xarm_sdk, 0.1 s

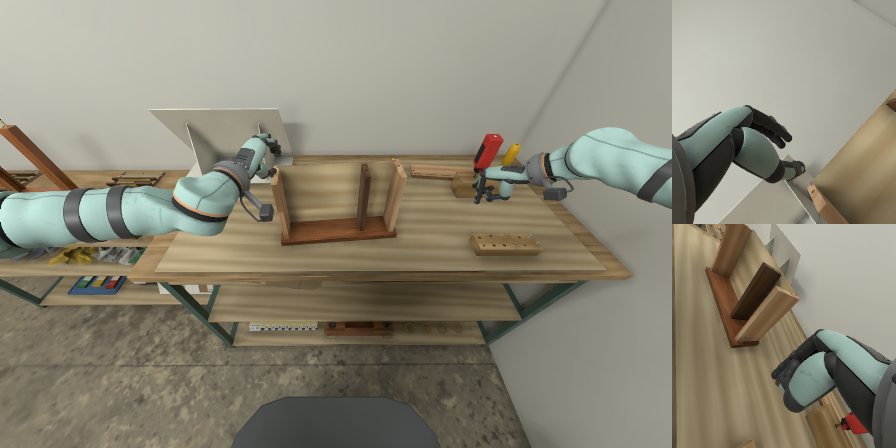R 543 -344 213, 4 12 -99, 77 62 11, 0, tips 18 37 67, 15 40 105, 5 37 62. L 557 131 312, 74 -20 -64, -62 16 -77, 30, tips 13 -18 104, 18 -60 106, 4 -60 106. Base. Head 0 42. Camera 117 -1 580, 69 0 -73, 0 -100 0
right.set_servo_cartesian([542.6, -344.2, 213.0, 173.7, -3.7, 129.2])
right.set_gripper_position(0)
right.move_thumb(17.7, 36.9, 67.4)
right.move_index(14.9, 39.8, 104.5)
right.move_middle(5.1, 36.6, 62.3)
left.set_servo_cartesian([557.4, 130.9, 312.2, -129.8, -0.2, -105.0])
left.set_gripper_position(312)
left.move_thumb(12.9, -18.1, 104.4)
left.move_index(17.6, -60.2, 105.6)
left.move_middle(3.9, -60.4, 105.6)
base.move(0.0, 0.0, 0.0)
head.move(-0.1, 42.0)

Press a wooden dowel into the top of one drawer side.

right.set_servo_cartesian([527.5, -385.4, 187.1, 176.1, -3.1, 125.6])
right.move_thumb(17.6, 37.0, 67.2)
right.move_index(14.8, 39.8, 104.8)
right.move_middle(5.0, 36.8, 62.2)
left.set_servo_cartesian([557.7, 130.7, 311.5, -129.8, -0.2, -105.0])
left.set_gripper_position(309)
left.move_thumb(12.2, -18.1, 105.1)
left.move_index(17.6, -60.4, 105.6)
left.move_middle(3.9, -60.6, 105.7)
base.move(0.2, 0.1, 0.0)
